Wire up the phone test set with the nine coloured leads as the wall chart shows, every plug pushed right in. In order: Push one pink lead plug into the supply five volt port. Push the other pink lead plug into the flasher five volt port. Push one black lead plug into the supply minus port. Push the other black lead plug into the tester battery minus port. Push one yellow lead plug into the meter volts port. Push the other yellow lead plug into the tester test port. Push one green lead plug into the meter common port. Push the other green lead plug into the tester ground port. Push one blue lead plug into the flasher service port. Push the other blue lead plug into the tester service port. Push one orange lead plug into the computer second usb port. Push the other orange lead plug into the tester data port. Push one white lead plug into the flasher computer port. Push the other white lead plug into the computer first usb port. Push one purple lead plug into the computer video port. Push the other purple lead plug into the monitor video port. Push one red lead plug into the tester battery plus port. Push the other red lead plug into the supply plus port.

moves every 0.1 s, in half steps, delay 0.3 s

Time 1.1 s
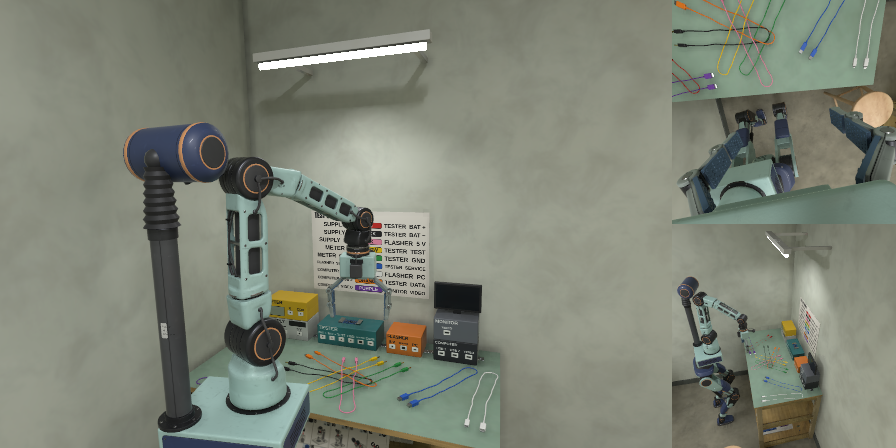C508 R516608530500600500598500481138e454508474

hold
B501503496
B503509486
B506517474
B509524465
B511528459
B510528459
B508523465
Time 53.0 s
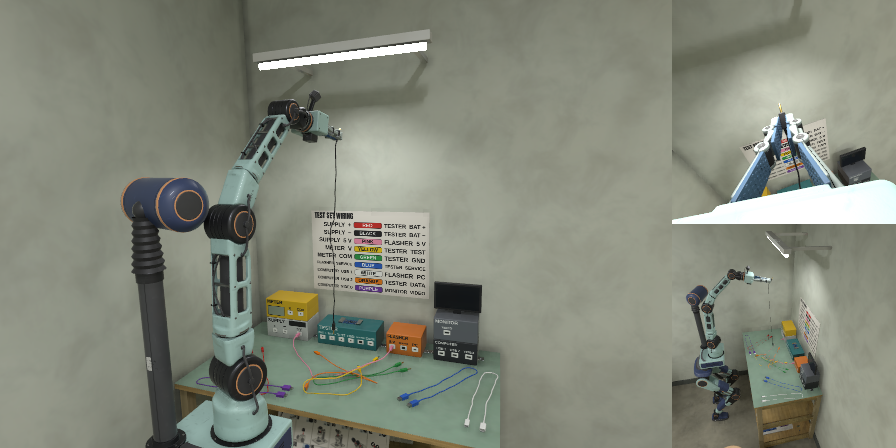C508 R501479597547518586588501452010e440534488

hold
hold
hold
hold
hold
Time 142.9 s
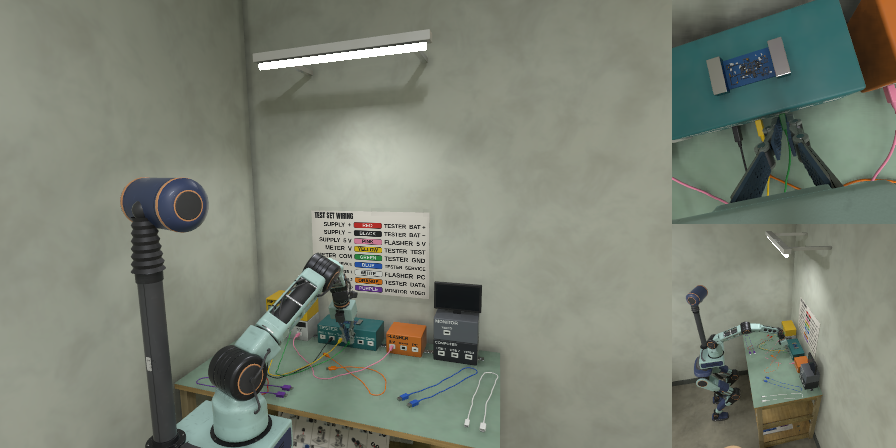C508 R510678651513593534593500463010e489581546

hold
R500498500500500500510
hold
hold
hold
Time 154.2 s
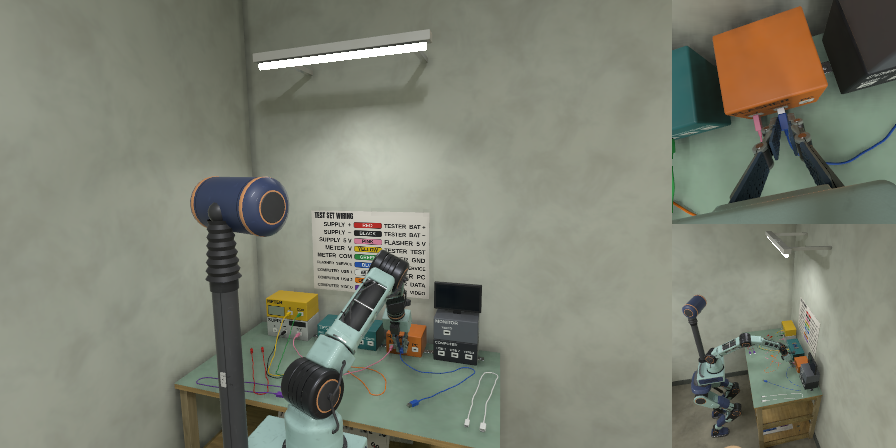C508 R560678629516589543593501463014e536575523

R508500519
R509500521
R509500521
R506500518
hold
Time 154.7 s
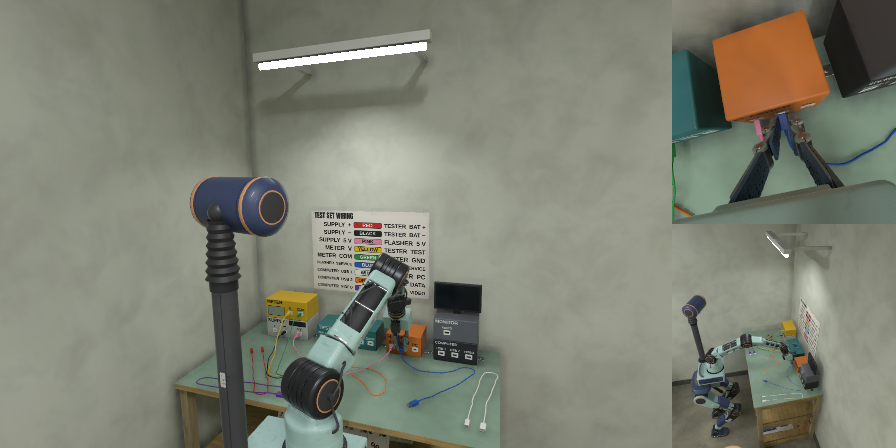C508 R561678631515590541593501463014e536577525

R505500514
R503500510
R502500506
R501500502
R499500498
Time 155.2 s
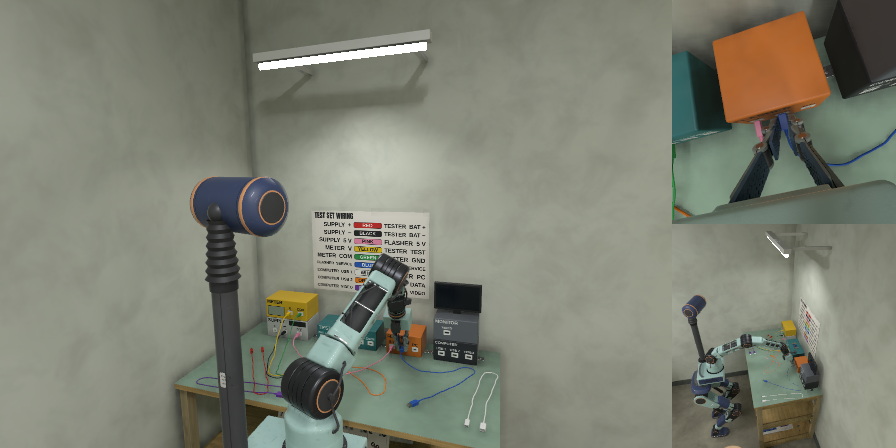C508 R561678631516590542593501463014e536577524

hold
hold
R499498498500500500510
hold
hold
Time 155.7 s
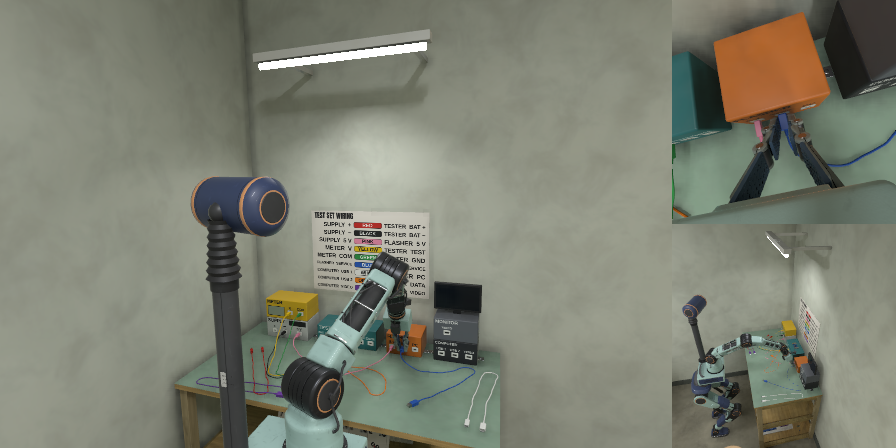C508 R561678631516589543593501463014e536576524

hold
R500498497
R496482488
R493464475500498500500
R490452452500482500500
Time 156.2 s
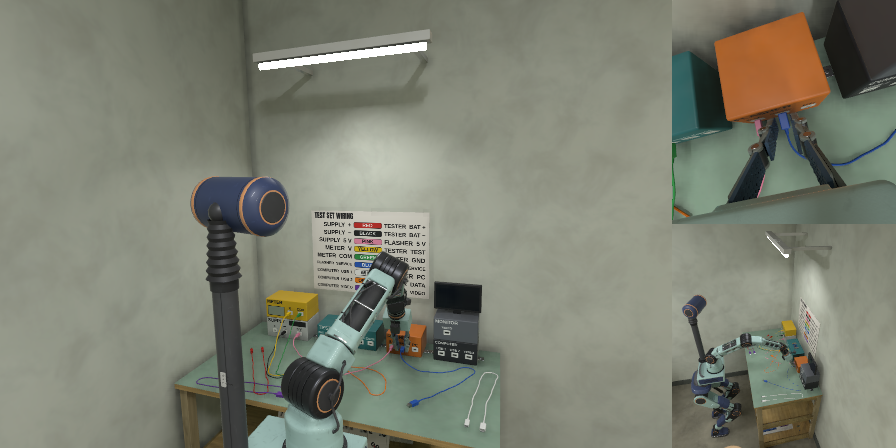C508 R560678631516589543593501463024e536575524

R491454433497464500500
R498472426496446501500
R502492428496434501500e590524407
R506502429497430502500
R506500429497428502500
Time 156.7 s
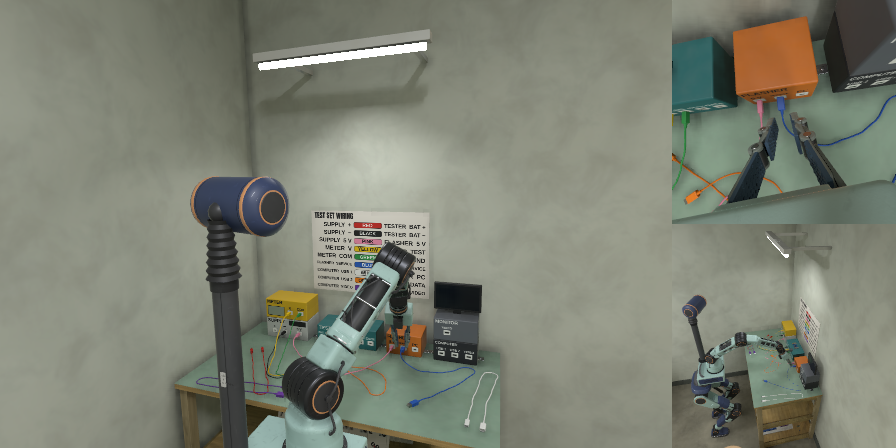C508 R558667619509589545598500480024e538567513

R504500434498428501500
R506500432498428501500
R506500432496428501500
R504502434497430500500
R503502432497430500500
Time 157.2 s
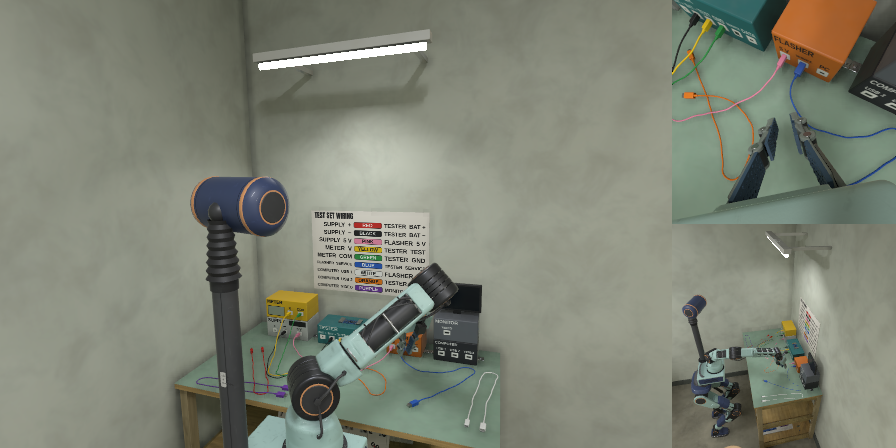C508 R560667600482590540590499543024e559576491

R503502432497428500500e521540491
R502502435497428500500e517538499
R502502435497430500500e511528501
R501500433499430498500e507518502
R501502433498430497500e504512502
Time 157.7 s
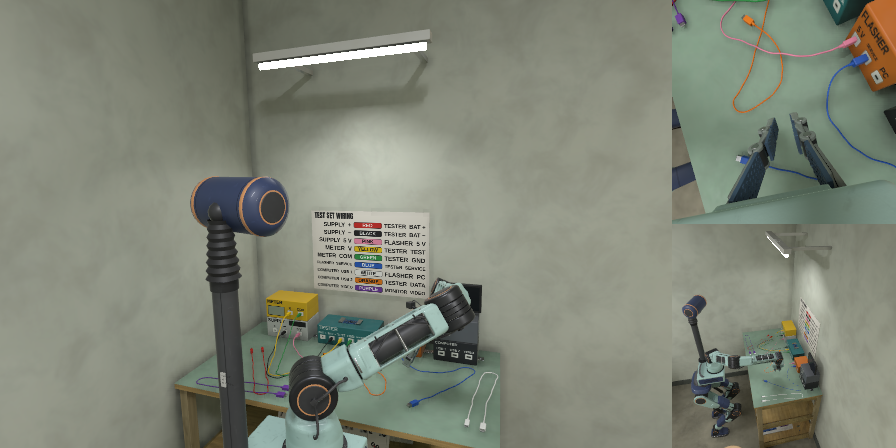C508 R561667582464591519545499589024e567587484

R500502434498430497500e503508500
R500502434499430498500e503506498
R499508437499434498500e504504495
R499516443499440498500e504506492
R500530464499462498500
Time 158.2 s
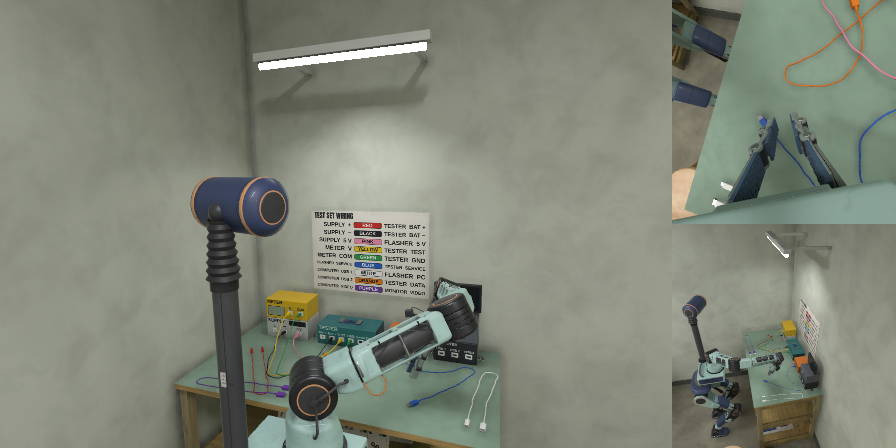C508 R561667562463593492475499597024e569592483

R501536484499486498500
R500526497
R498510501498500501500
hold
R500500500500500500500
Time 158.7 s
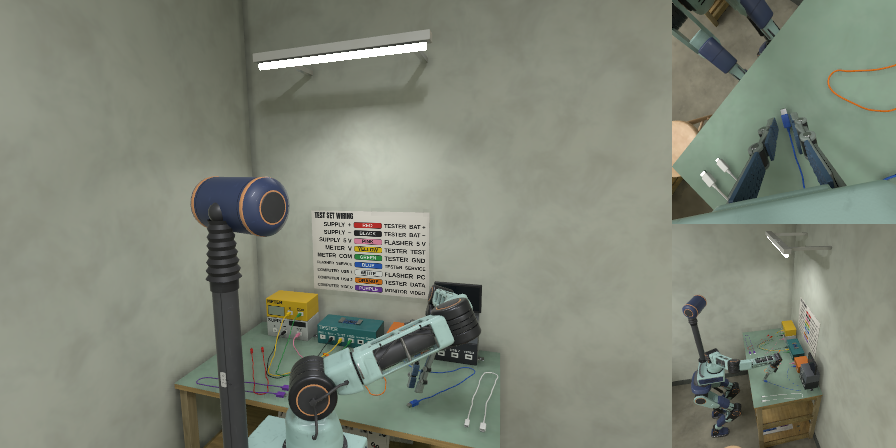C508 R561674554469593481447500585024e570594481

hold
hold
R501524502
R503548500
R503552500
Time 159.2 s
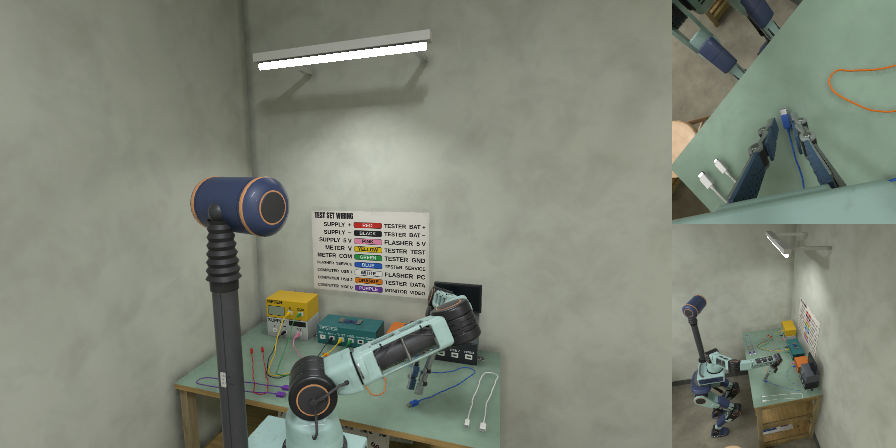C508 R561674554469593481447500585024e570595482

R500536500
R498520501
R500506500500500500476
hold
hold
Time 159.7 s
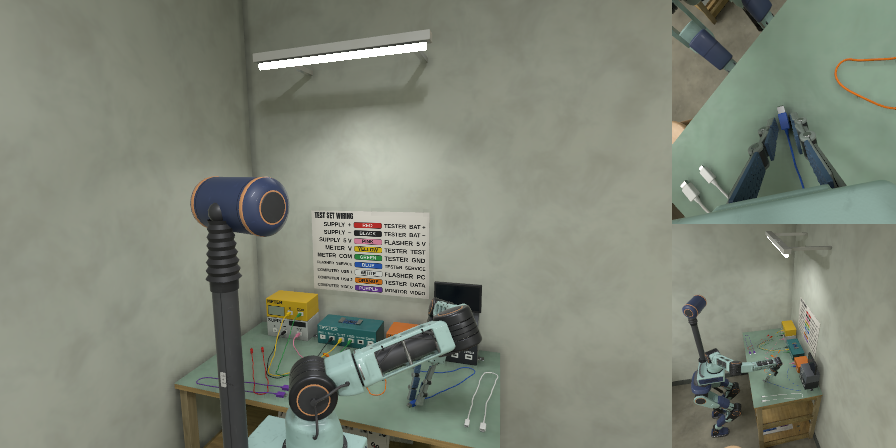C508 R561684554468593480447500585024e572599483

hold
hold
hold
R500496500
R500476500
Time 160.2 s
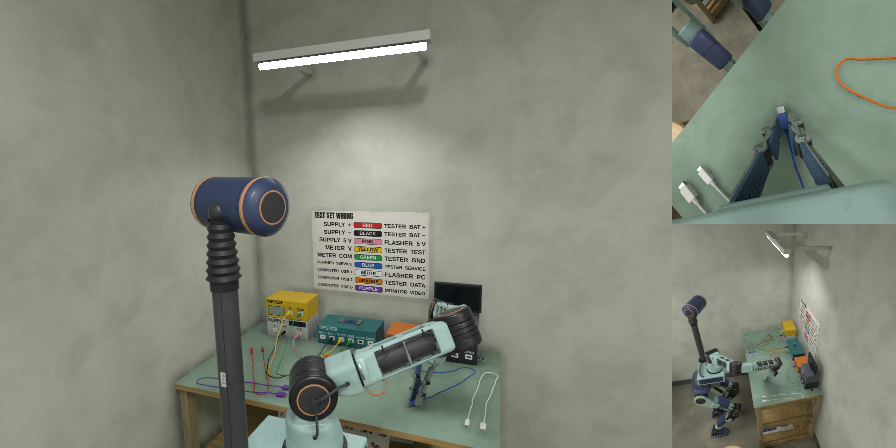C508 R561685554468593480447500585014e572600483

R498452504500504500500e495480494
R487438523500520500500e492474499
R475440542500540500500e489472506
R465462560500554500500e490478510
R462486568500562500500
R458498573501568502500
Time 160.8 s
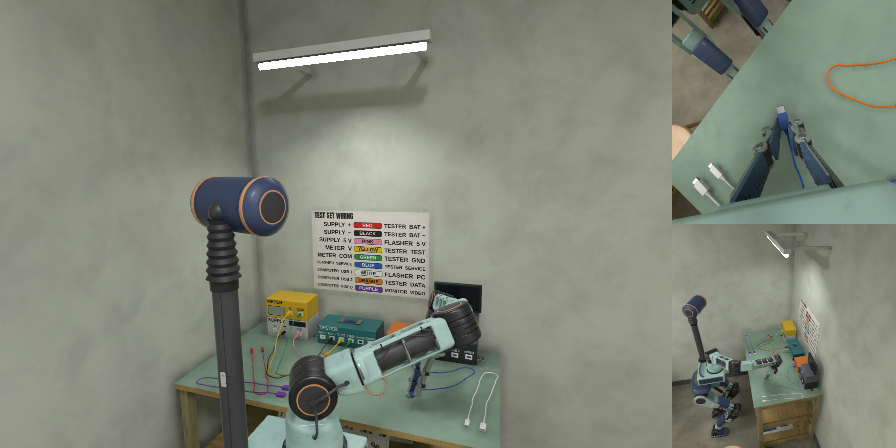C508 R560676556467593483453500588014e571596482

R458500570503568500500
R458500570502568499500
R458498573502568499500e483472514
R457498574503568500500
R457498572503566500500
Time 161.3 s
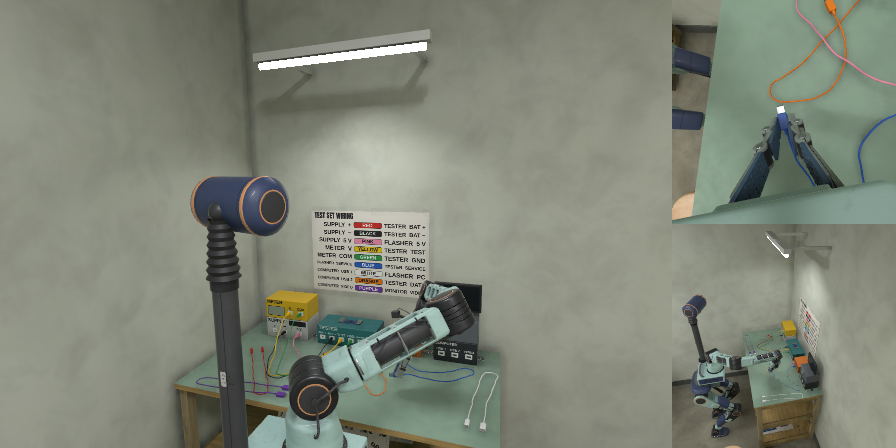C508 R550670574463593503509500600014e567590486

R457498572500568500500
R455500573500568500500
R455500573502568499500
R458498573502568499500e432448556
R458498573502568499500e421452564
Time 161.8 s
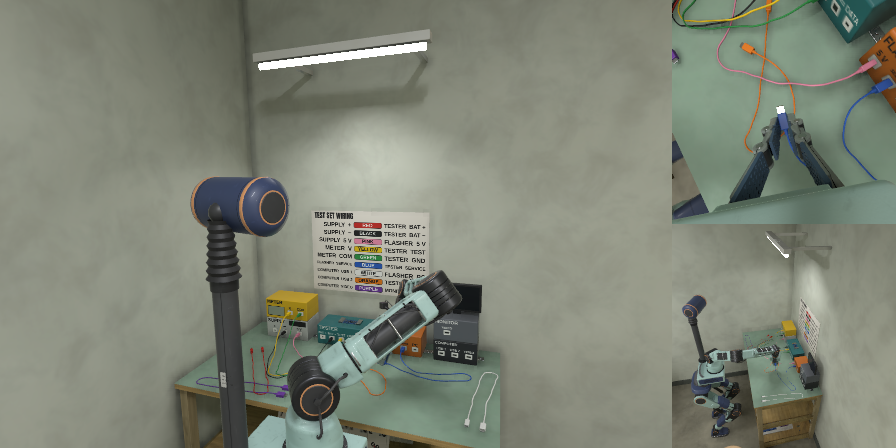C508 R537670596473593526571501571014e557577496

R457498574502568499500e407458573
R455496576500568497500e397466576
R455496576500568497500
R456498580502568499500
R460504579503562498500
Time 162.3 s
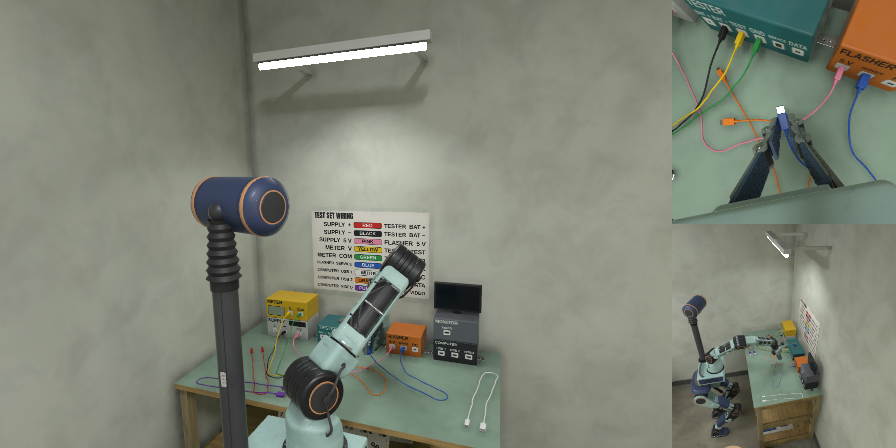C508 R526670614491593537598501521014e540567510

R481524570502542496500
R501540560502522499500
R514538547
R514526535
R508514519
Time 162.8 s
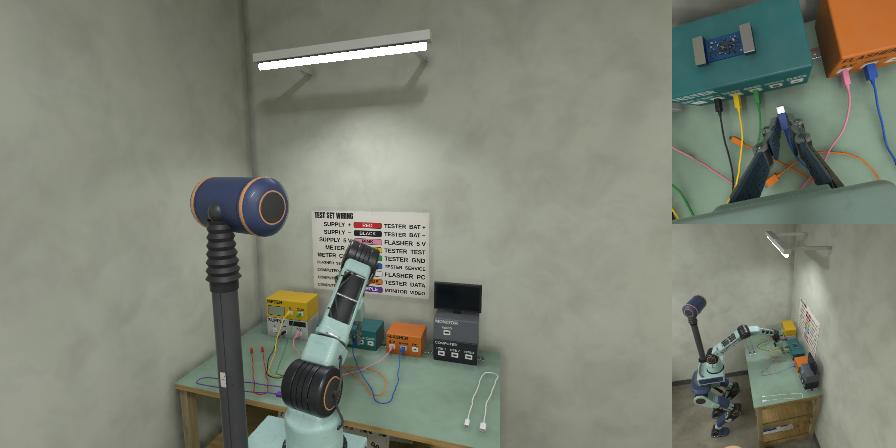C508 R515673636512593535594501465014e516572534

R505506506
hold
hold
R500500500
hold
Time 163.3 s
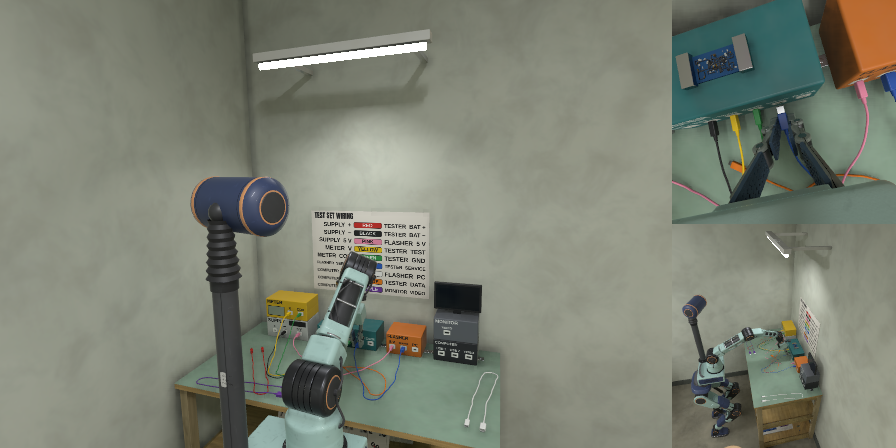C508 R518678643513593536593502463014e516578537

hold
R501502504500502500500
R502502509
R503502510
R503500510
R503500510
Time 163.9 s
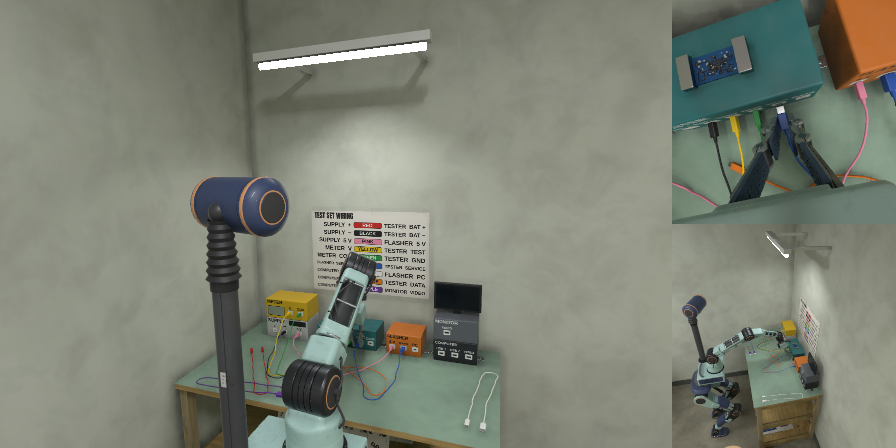C508 R518678644513593536593502463014e516579538

R504500512
R507500515
R507500515
R507500515
R508502519
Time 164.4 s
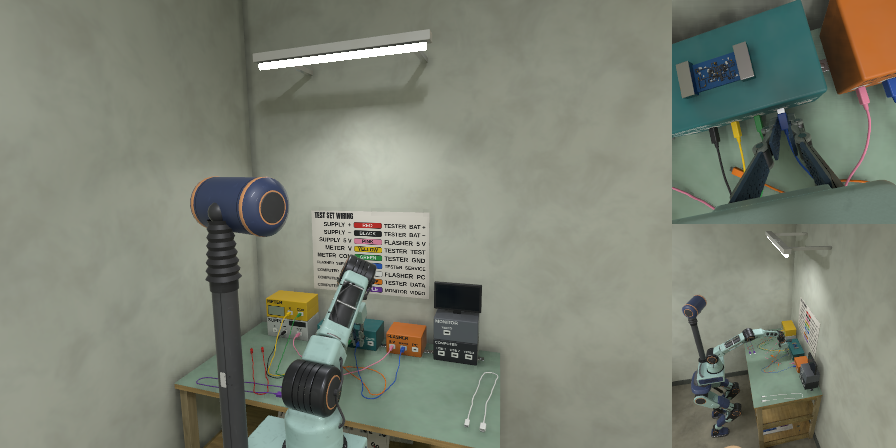C508 R519678646513593535593502462014e516581540

R508502524
R508500519
hold
hold
R507502515
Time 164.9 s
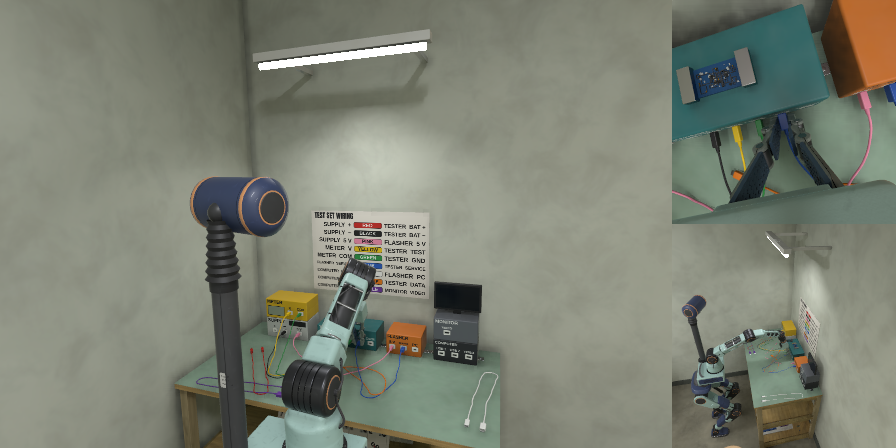C508 R519678647512593534593501462014e515584541

R505502509
R504502505
R501500502
R502500499
hold
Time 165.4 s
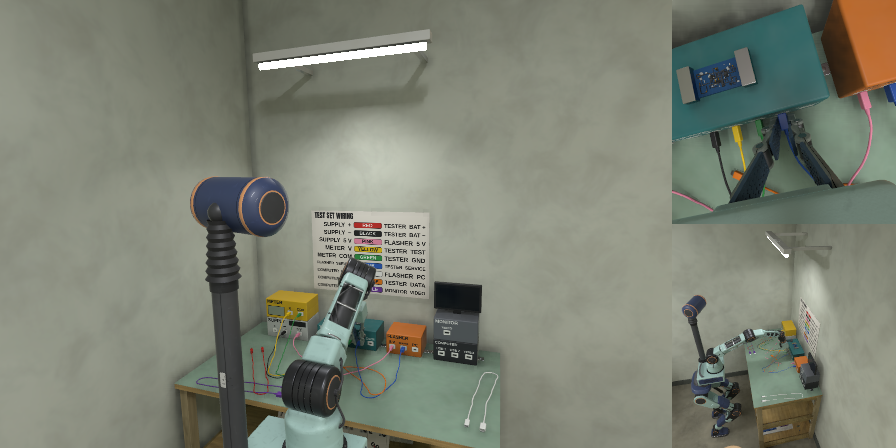C508 R519678647513593535593501463014e515582541

hold
R500500500499502498510
hold
R500500500500500500500
hold
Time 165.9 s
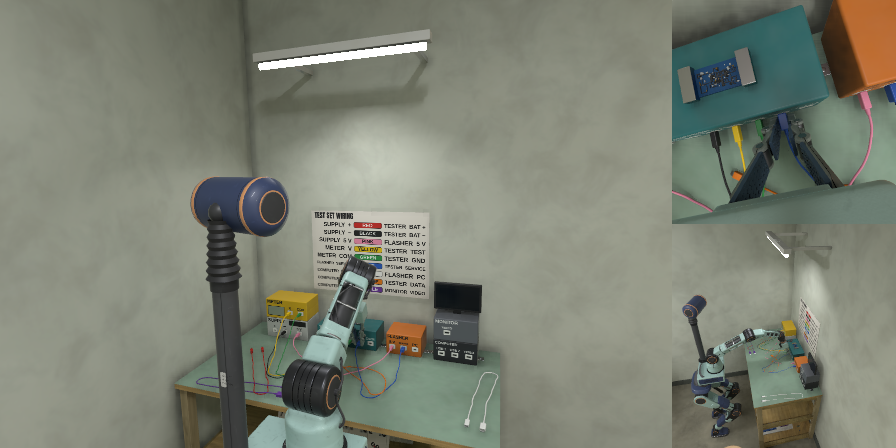C508 R519678647513593535593501462016e515582540

R500496497
R495482486
R490462475500496500500e508464474
R485450458500480500500e524450456
R481450446500460500500e539446442
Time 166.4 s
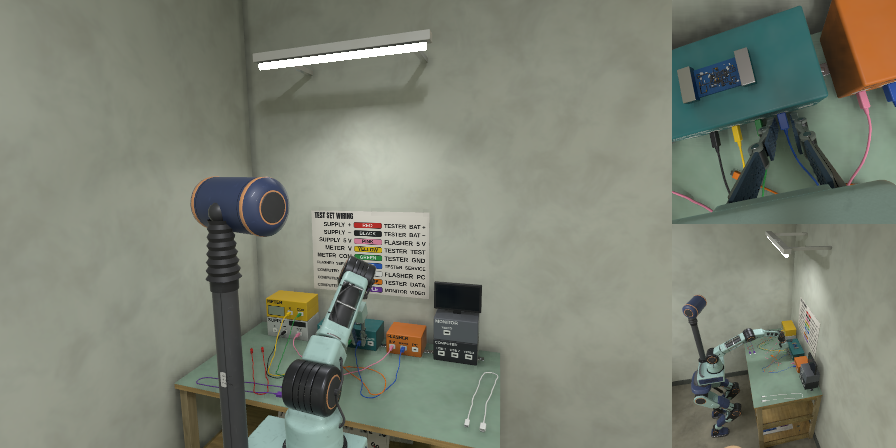C508 R519677647513593535593501462024e515581540

R482464448498442501500e557464443
R484482457498432501500e568492454
R488492461498428501500e573512461
R485492461498428501500e571524467
R486492463498426501500
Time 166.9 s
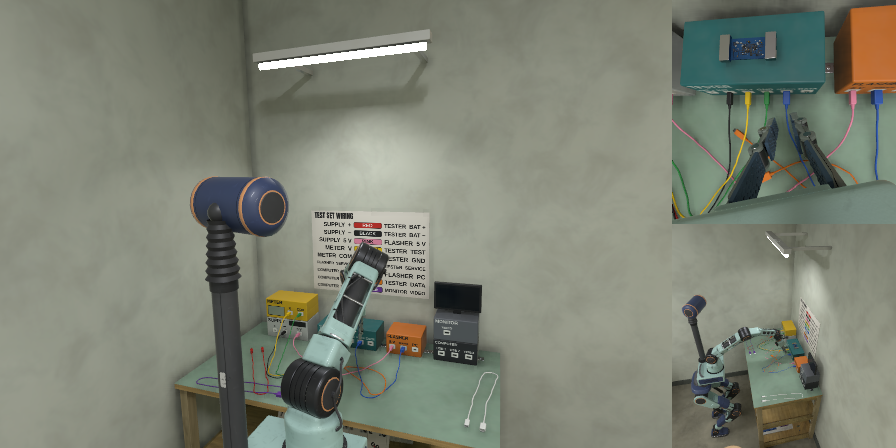C508 R515666635502592538600500495024e523570528

R487492464498426501500
R486492463498428501500
R486492463498428501500
R485494464498428501500
R485494464498428501500
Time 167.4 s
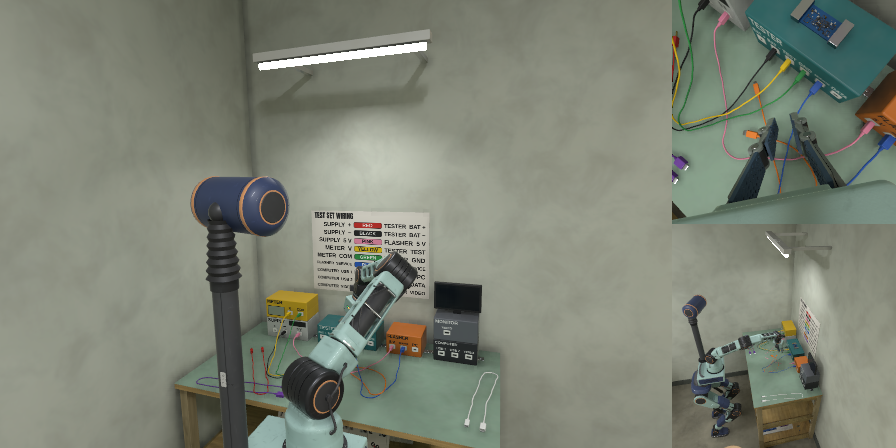C508 R512663624478593531581499559024e540575520

R483492465498428501500e514544515
R483492465498428501500
R484500467500432500500
R484508469500438500500
R492524481498460501500
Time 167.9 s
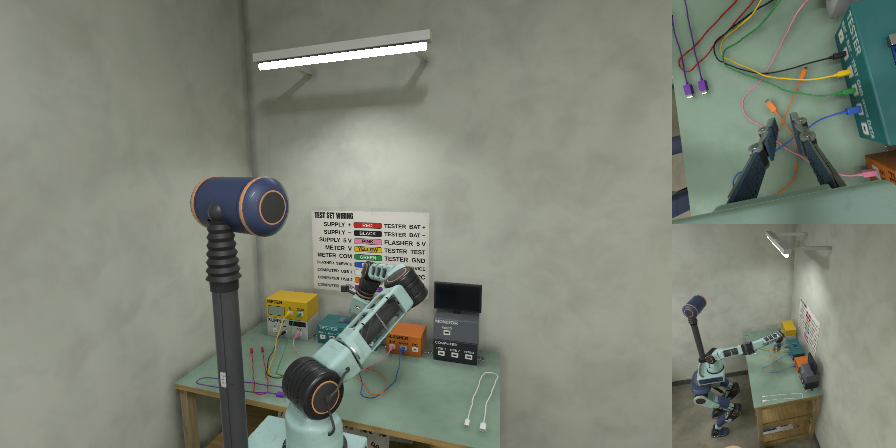C508 R507661613463593508520500598024e547588522

R497536492498484501500
R499528498500496500500
R500510500
R500502500
hold
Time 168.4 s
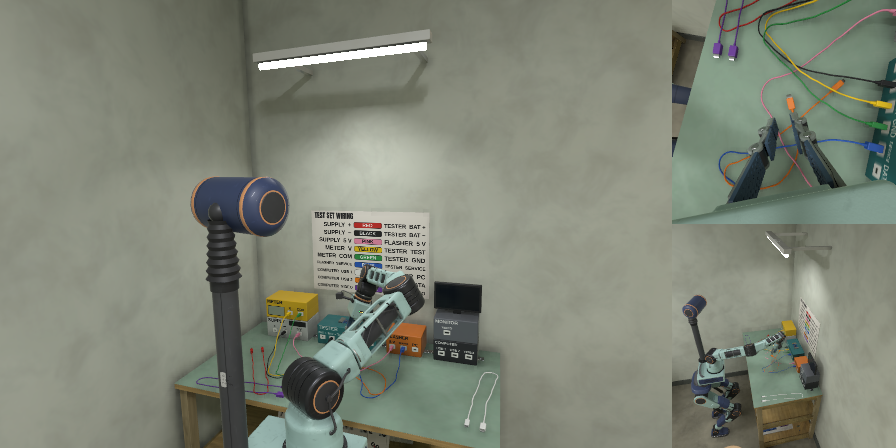C508 R505666609462592496489500599024e546593526

hold
B500501500
B500505500
B500513500
B500520500
B500523500
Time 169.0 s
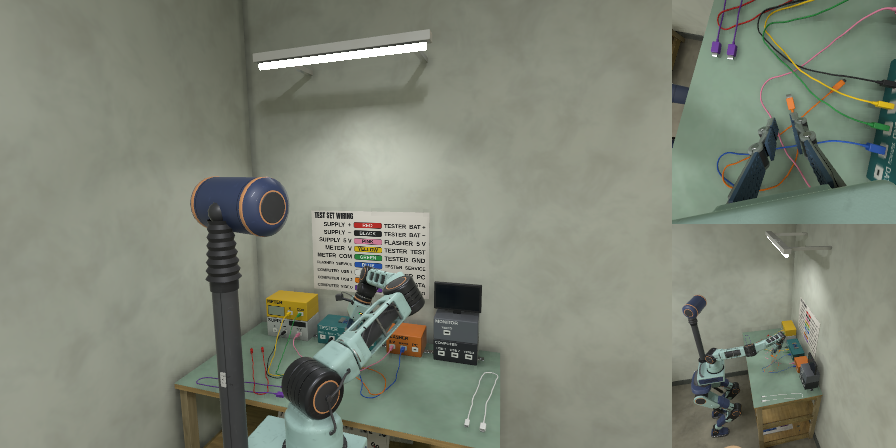C508 R505667609462593496489499599024e546593526

B500519500
B500511500
hold
hold
hold
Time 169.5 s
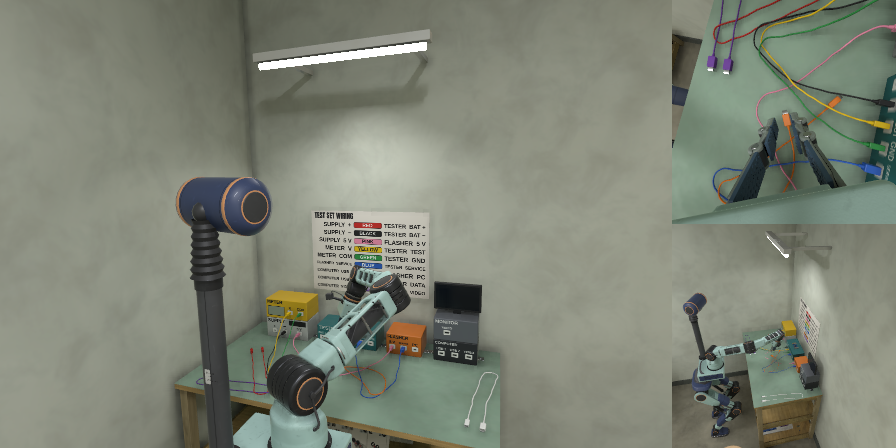C508 R495667613462593496489500599024e537593530

hold
hold
R500522500
R502548499500502500500
R502566499
R502566499500502500500
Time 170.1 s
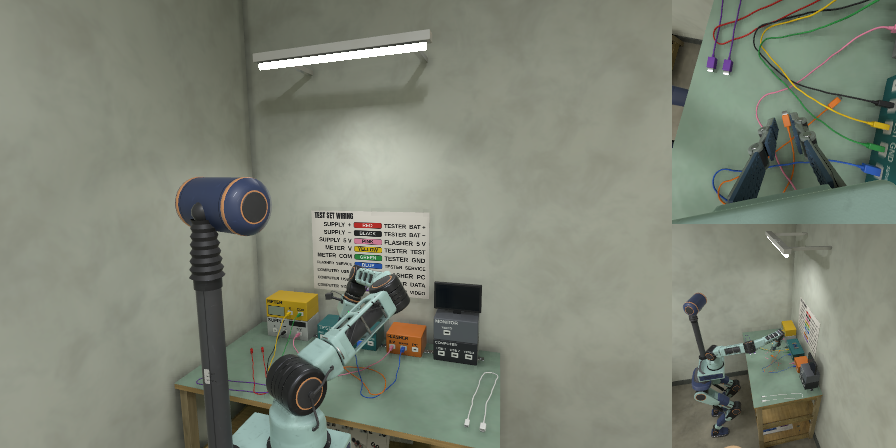C508 R496667613462593496489499599024e537594530

R502554499
R500536500
R500516500
R500504500500500500476
hold
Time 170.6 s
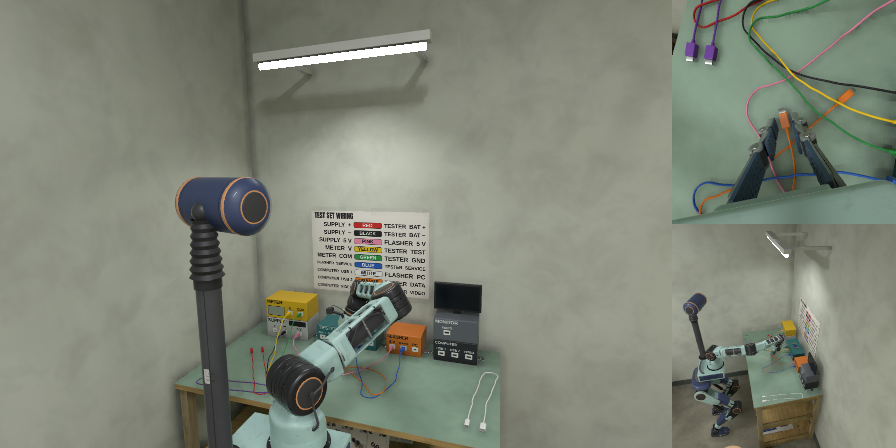C508 R496683612462593496490500600024e539600531

hold
hold
hold
hold
R500496500
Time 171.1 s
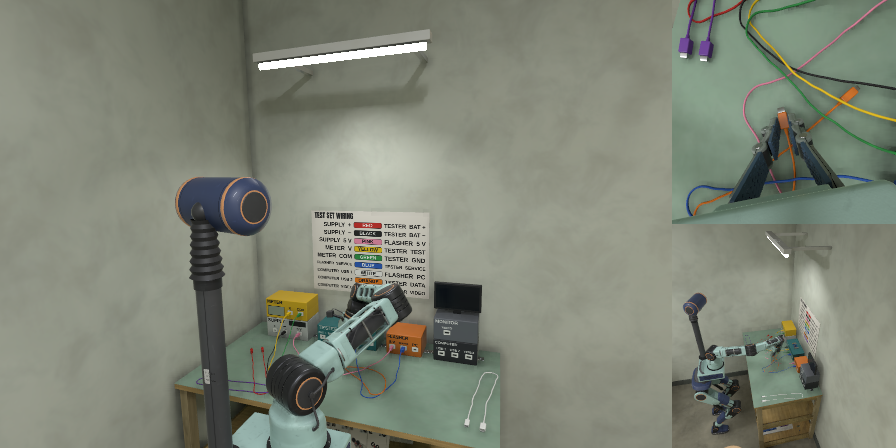C508 R496684612462593496490500600015e539600531

R500478500
R500452500500504500500e501480489
R506420501502516499500e504458476
R510396500500530500500
R514384499500550500500
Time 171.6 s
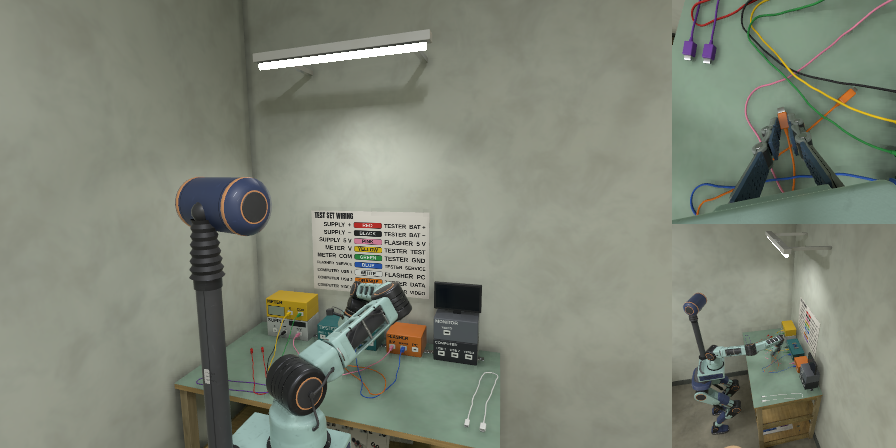C508 R496679613462593497491500600015e539598530

R520382500498566501500
R523382500498574501500e488410433
R521380501498576501500e476410433
R518378501500574500500e459408438
R520372502500574500500
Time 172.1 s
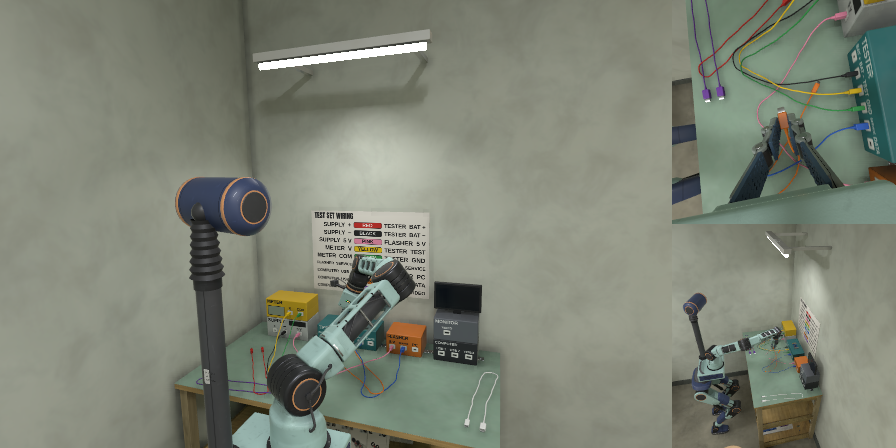C508 R500648612466593516540500592015e538576515

R520370502501572502500
R521368504501570502500
R520368502501564502500
R516368505501560502500e437460488
R516368505503556500500e444472500
